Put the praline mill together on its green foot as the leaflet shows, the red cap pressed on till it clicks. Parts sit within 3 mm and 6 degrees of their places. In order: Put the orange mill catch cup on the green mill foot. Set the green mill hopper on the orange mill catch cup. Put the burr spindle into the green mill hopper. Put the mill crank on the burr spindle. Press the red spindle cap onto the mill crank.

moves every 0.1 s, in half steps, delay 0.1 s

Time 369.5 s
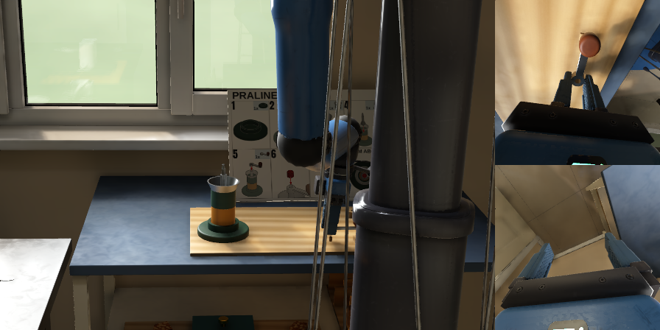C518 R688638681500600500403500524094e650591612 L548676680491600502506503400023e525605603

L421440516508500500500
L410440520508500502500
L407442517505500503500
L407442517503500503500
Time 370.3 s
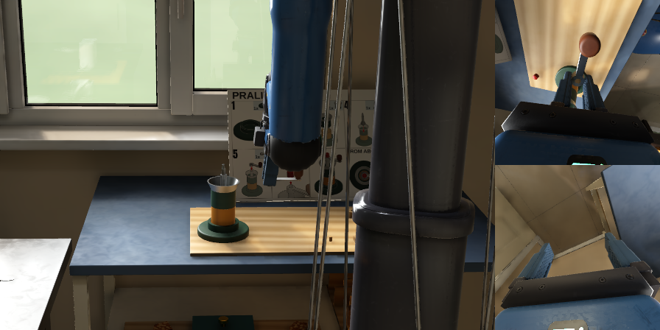C518 R688638681500600500403500524094e650591612 L510650687489599509505509401023e521605605

L407442515489500501500
L420458512490500499500
L442488507490500499500
L466504503494500500500
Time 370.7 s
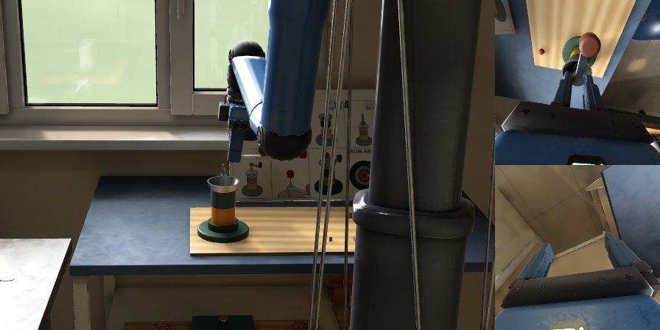C518 R688638681500600500403500524094e650591612 L492639690489599502505502400023e517603615

L487504501
hold
L500498500500500500500
hold
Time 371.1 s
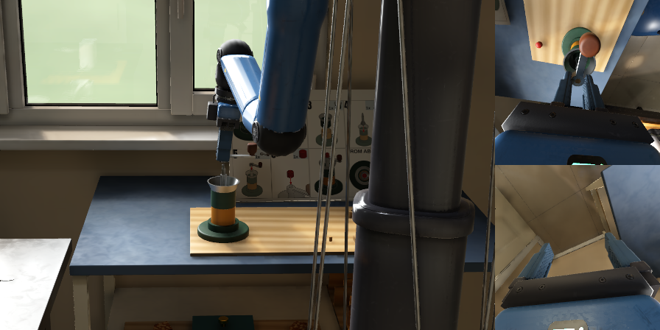C518 R688638681500600500403500524094e650591612 L489640690489599500505500400023e516603616

L500502500
L499506496
L497508495
L499508498
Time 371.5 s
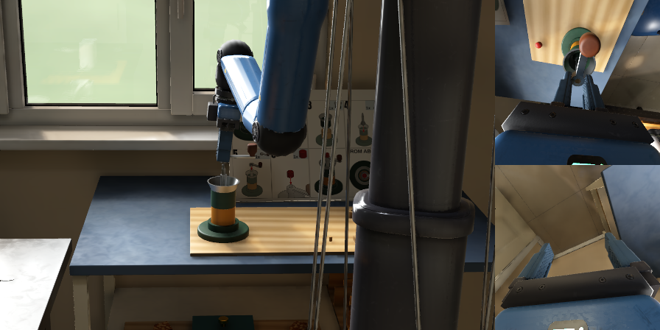C518 R688638681500600500403500524094e650591612 L488641689489599499505500400023e516603615

L501510498
L501512498
L500512500
L500510500
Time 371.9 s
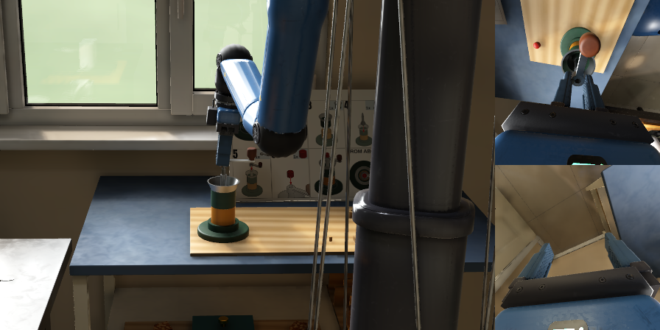C518 R688638681500600500403500524094e650591612 L488644689489599499505500400023e516603615

L500510500
L500510500
L501510498
L501510498
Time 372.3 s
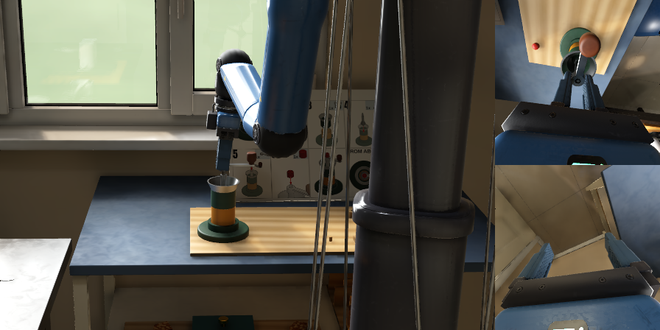C518 R688638681500600500403500524094e650591612 L488646689489599499505500400023e516603614

L498508499
L498508499
L500506500
hold
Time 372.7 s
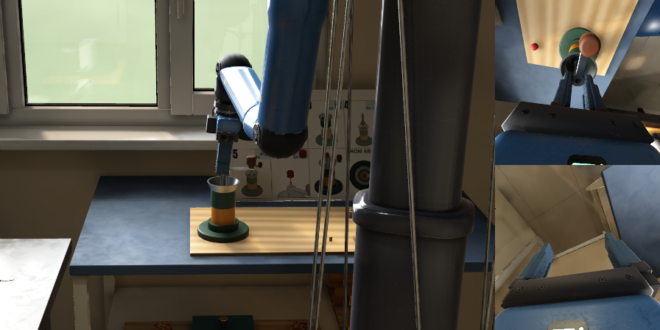C518 R688638681500600500403500524094e650591612 L488648689489599499505500400023e516603614

hold
L500500500500500500510
L500500500500500500509
hold
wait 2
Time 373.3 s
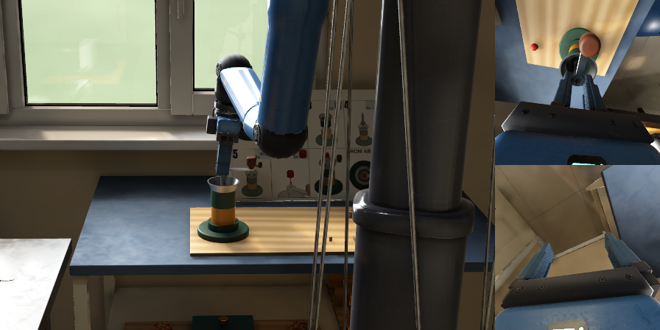C518 R688638681500600500403500524094e650591612 L488648689489599499505500400032e516603614

hold
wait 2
L500472500500502500506
L498444508500506500500
L494444540500518500500
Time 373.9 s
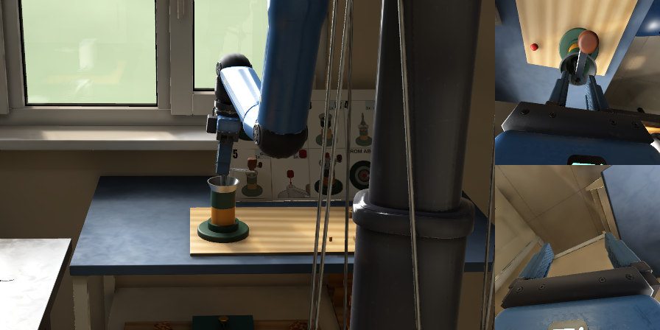C518 R688638681500600500403500524094e650591612 L488644690489599500504500400032e516603615

L489460572499530502500
L488488592499536502500
L487516596500538500500
L490550578502538501500
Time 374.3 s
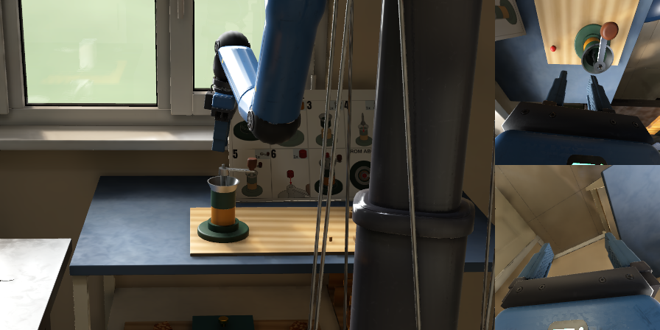C518 R688638681500600500403500524094e650591612 L486638706489599502481500402038e512597631

L493578556503538503500
L496592538501538502500
L497598528502538501500
L498600524504538501500
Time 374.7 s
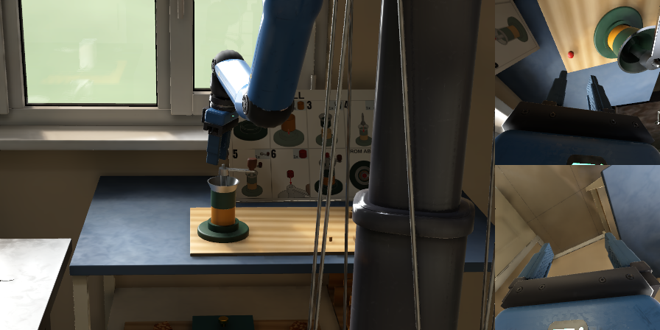C518 R688638681500600500403500524094e650591612 L484656718489599505453499412038e511593638

L498598524504536501500
L499580520502530501500
L498558514502522501500
L498532506
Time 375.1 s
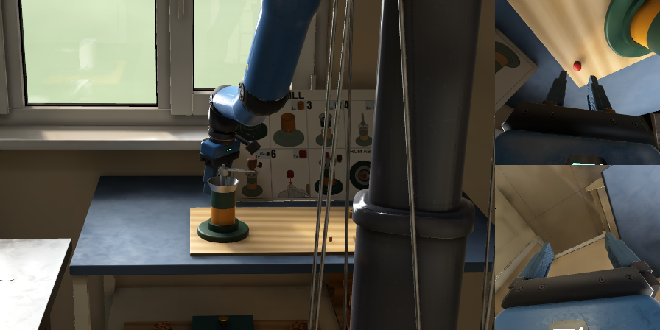C518 R688638681500600500403500524094e650591612 L484675723490599508433499426038e509588646

L500510500502502501500
hold
hold
hold
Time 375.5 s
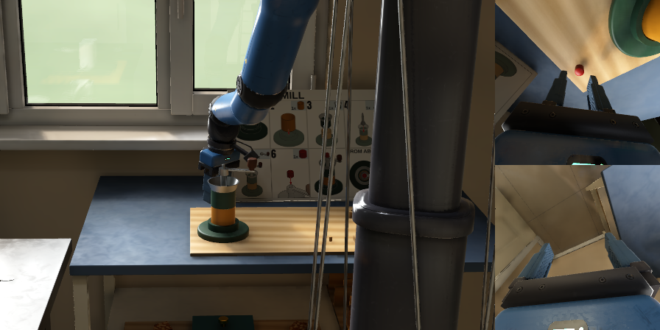C518 R688638681500600500403500524094e650591612 L484678723490599510431500428038e508588646

hold
L499514498
L499526496
L499528496
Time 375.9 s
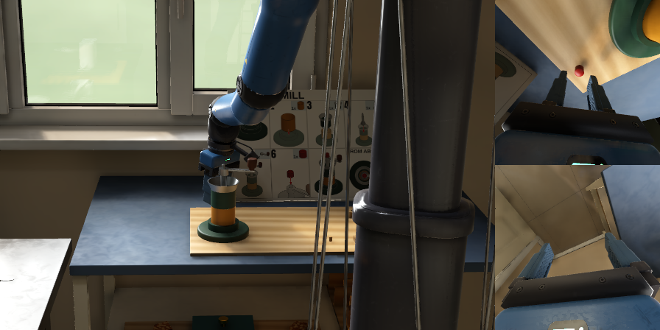C518 R688638681500600500403500524094e650591612 L484680723490599510431500428038e508587648

L500524500
L500514500
hold
hold
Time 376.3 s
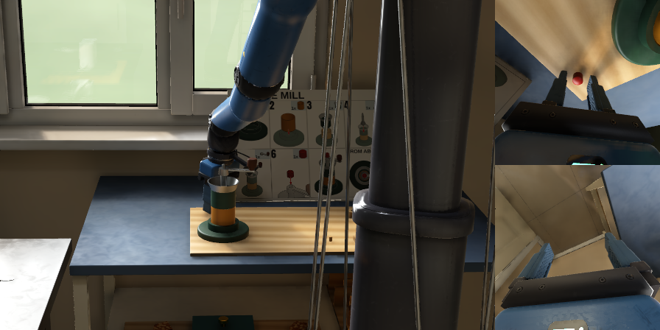C518 R688638681500600500403500524094e650591612 L484684723490599510431500428038e507584651

hold
hold
L500498500500500500462
hold
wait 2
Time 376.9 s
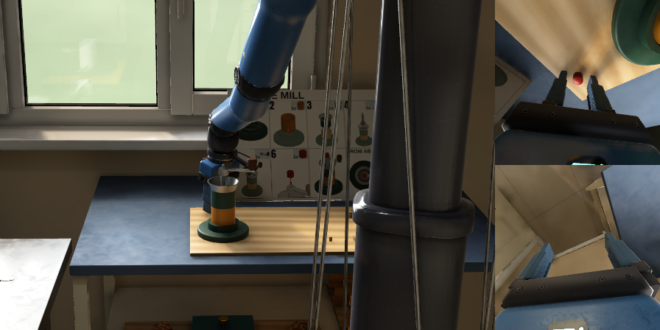C518 R688638681500600500403500524094e650591612 L484684723490599510431500428038e507584651

L501500498
hold
hold
hold
L500496500
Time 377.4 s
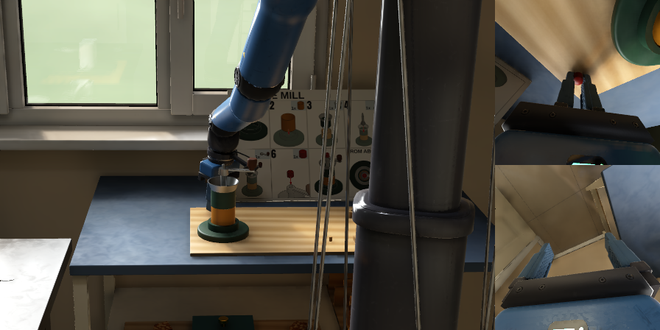C518 R688638681500600500403500524094e650591612 L484684722490599510431500428017e507585651

L500478500500504500500
L500458500500506500500
L501436498500508500500
L501420496500512500500
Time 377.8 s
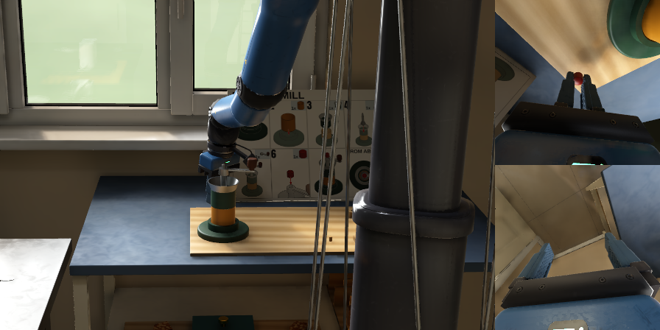C518 R688638681500600500403500524094e650591612 L484675723490599510428500431017e509590644

L500408494500514500500
L500402494498516499500
L502400494498516499500
L502400492500516500500
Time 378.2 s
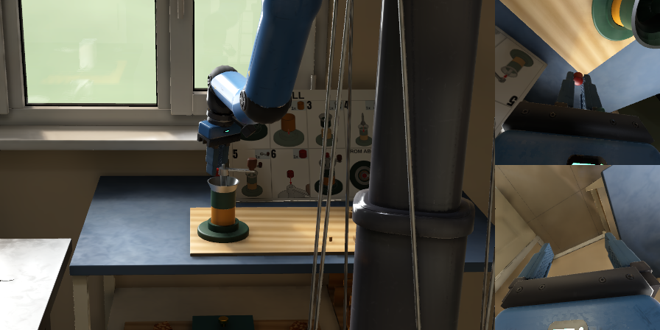C518 R688638681500600500403500524094e650591612 L484654721492599512420500440017e510594637

L504408476500516500500
L507420456498516499500
L510446430498516499500
L514474409498516499500
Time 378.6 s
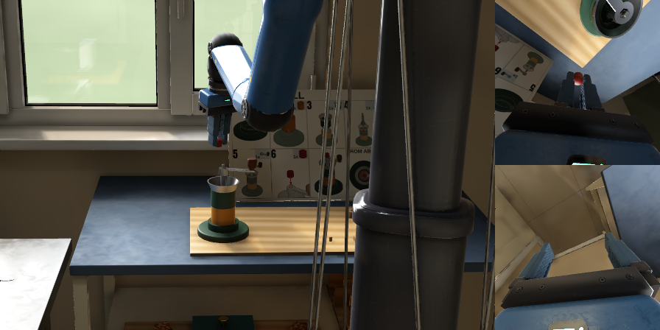C518 R688638681500600500403500524094e650591612 L486637712493599513414500450017e512598630

L516492401498516499500
L514502407498516499500
L510518430499512502500
L506530460499508502500
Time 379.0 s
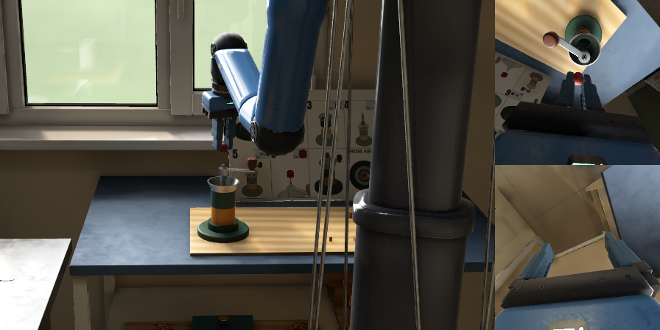C518 R688638681500600500403500524094e650591612 L489637693494599513409500460017e516604613

L502522484498504499500
hold
hold
hold
